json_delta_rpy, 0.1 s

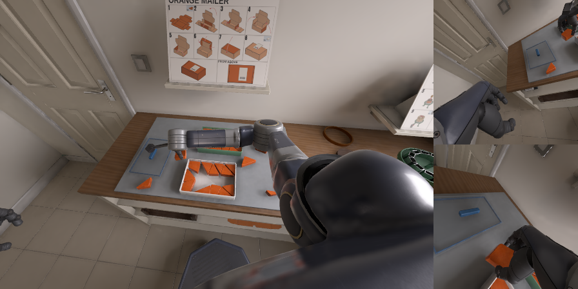R 561 -72 101, 0 0 -100, 99 -16 0, 29, tips 15 17 124, 15 76 125, 6 44 63, -10 42 56, -22 41 51. L 382 381 264, 0 0 -100, -99 17 0, 21, tips 15 -22 124, 15 -72 125, 6 -43 74, -10 -40 66, -21 -39 59. Base. Head -27 50. Camera 102 -34 669, 57 -30 -77, -46 -89 0

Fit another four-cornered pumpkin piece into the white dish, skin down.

{"right": {"position": {"x": -3.7, "y": -5.0, "z": -0.1}, "rotation": {"roll": 0.2, "pitch": -0.2, "yaw": 3.9}, "grip": 0.14}}
